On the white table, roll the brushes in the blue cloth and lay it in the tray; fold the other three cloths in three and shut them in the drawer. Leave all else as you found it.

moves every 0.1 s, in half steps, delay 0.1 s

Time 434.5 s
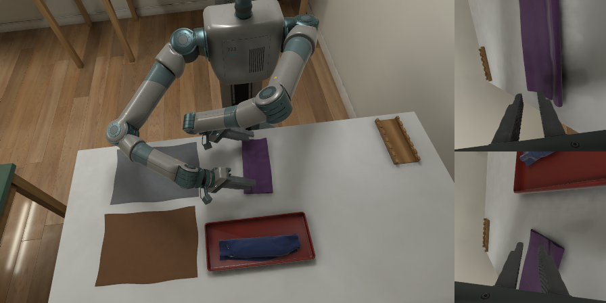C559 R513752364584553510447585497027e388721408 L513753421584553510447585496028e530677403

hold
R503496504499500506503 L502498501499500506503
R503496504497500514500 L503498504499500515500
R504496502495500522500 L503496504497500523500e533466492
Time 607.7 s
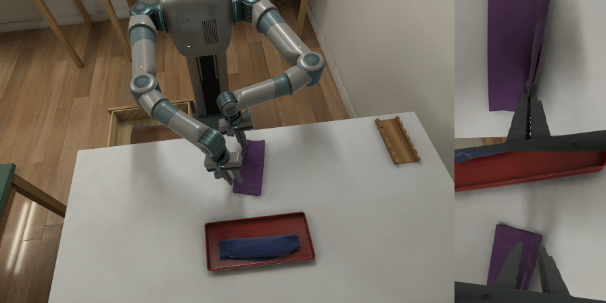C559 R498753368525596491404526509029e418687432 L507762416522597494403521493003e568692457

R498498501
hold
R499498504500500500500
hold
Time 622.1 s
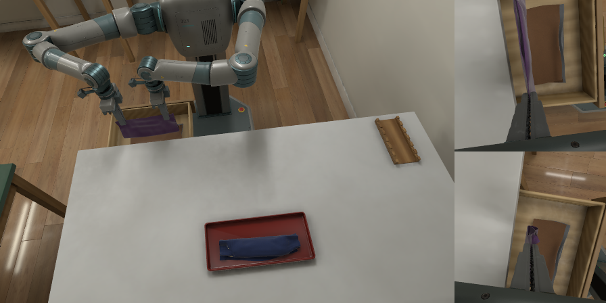C559 R374746436500600495488505599003e304681488 L422746442501600494488506599003e506681446

R494564507496502499500 L493566504498504501500
R495562505e496516507 L495562503
R497552505498502499500 L497554503
R497542505498502499500 L498542501
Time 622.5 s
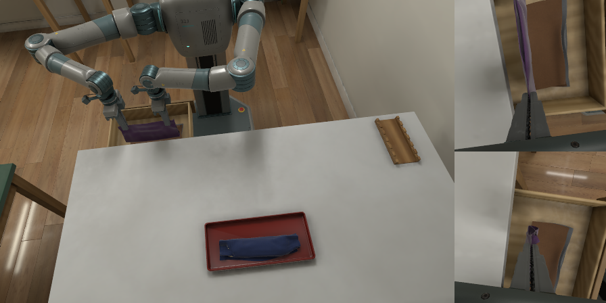C559 R373757437501600494489506599003e303684490 L420757442501600493489507599003e505687446

R499526504 L499526502
hold
hold
hold
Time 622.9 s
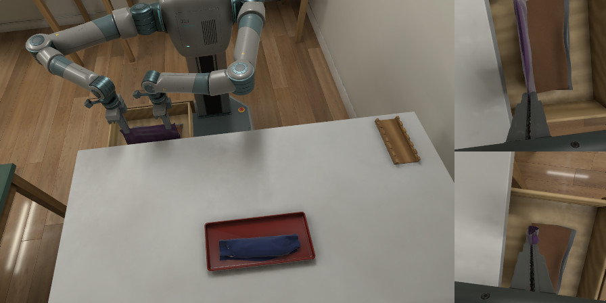C559 R372761437501600493490507599003e303685490 L420761442500600493490507599003e505689446

hold
L501498502
hold
R504498501 L503498503
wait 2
R504496501
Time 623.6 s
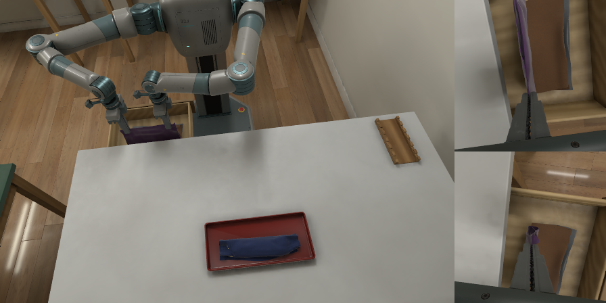C559 R373761437501600493490507599003e303685490 L420761442500600493490507599003e505689446

hold
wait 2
R503504505 L503504505
R502512507498500499500 L502512507498500499500
R503520511 L503520511
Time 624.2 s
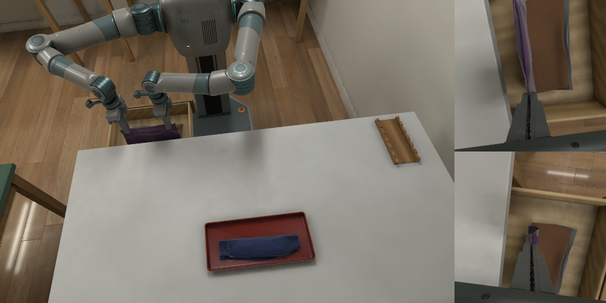C559 R373762437501600493490507599003e303685490 L420762442500600493490507599003e505690446

R502524515496500499500 L502524515496500499500
R500528523494500498500 L501530521494500498500
R499532529 L499534529
R498530531494500500500 L498532531494502498500
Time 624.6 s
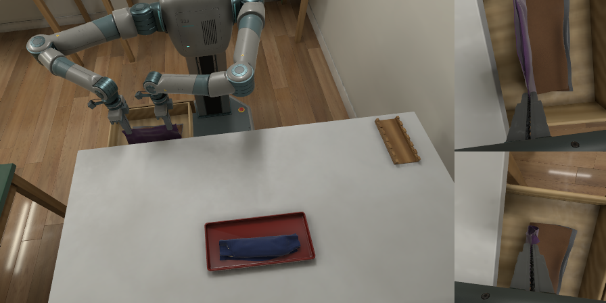C559 R373767440501600491490509599003e301687492 L420767445501600491490509599003e504692446

R499526529 L498526531
R499524529 L499524529496500501500
R499522529498500499500 L499522527
R499524529496500499500 L499524529498500501500
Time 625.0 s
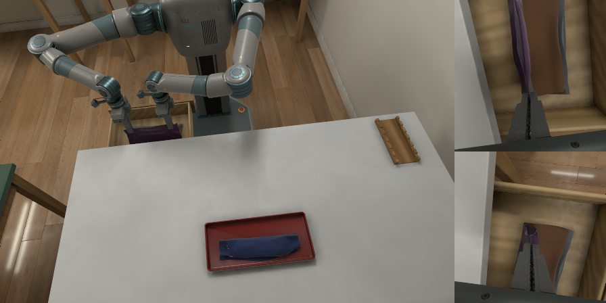C559 R372771444501599489490511599003e300689495 L420771449501599488490512599003e503695446

R498526532 L498526532498500499500
R497528534496502499500 L497530534496500499500
R497530534 L497530534
R497532534496500499500 L497532534496500499500
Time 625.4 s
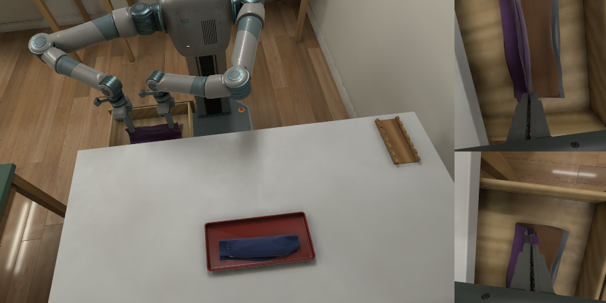C559 R372776449502599487490513599003e299690499 L419776454502599487490513599003e500698447

R497532534 L499532535
R499532535496500499500 L499532535496500501500
R498528532 L498528532
R499524529 L499526529
